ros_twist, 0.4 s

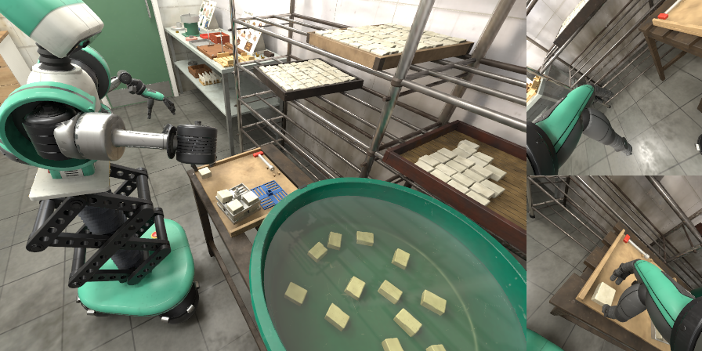R 388 16 732, 0 0 -100, 99 14 0, 50, tips 15 14 124, 24 79 125, 7 79 126, -9 40 66, -21 40 59. L 289 404 813, 0 0 -100, -100 0 0, 96, tips 15 12 123, 21 -106 124, 4 -106 125, -13 -107 122, -28 -104 102. Base. Camera 271 -834 1390, 32 68 -66, 91 -42 0

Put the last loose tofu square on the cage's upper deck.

right_twist: {linear: {x: 0.001, y: 0.003, z: -0.041}, angular: {x: 0.00, y: 0.00, z: 0.00}}
right_gripper: {position: 0.051}
right_thumb: {thumb_x: 0.000, thumb_y: 0.000, thumb_z: 0.000}
right_index: {index_x: 0.000, index_y: 0.000, index_z: 0.000}
right_middle: {middle_x: 0.000, middle_y: 0.000, middle_z: 0.000}
right_ring: {ring_x: 0.000, ring_y: 0.000, ring_z: 0.000}
right_little: {little_x: 0.000, little_y: 0.000, little_z: 0.000}
left_twist: {linear: {x: 0.000, y: 0.000, z: 0.000}, angular: {x: 0.00, y: 0.00, z: 0.00}}
left_gripper: {position: 0.096}
left_thumb: {thumb_x: 0.000, thumb_y: 0.000, thumb_z: 0.000}
left_index: {index_x: 0.000, index_y: 0.000, index_z: 0.000}
left_middle: {middle_x: 0.000, middle_y: 0.000, middle_z: 0.000}
left_ring: {ring_x: 0.000, ring_y: 0.000, ring_z: 0.000}
left_little: {little_x: 0.000, little_y: 0.000, little_z: 0.000}
cmd_vel: {linear: {x: 0.000, y: 0.000}, angular: {z: 0.000}}
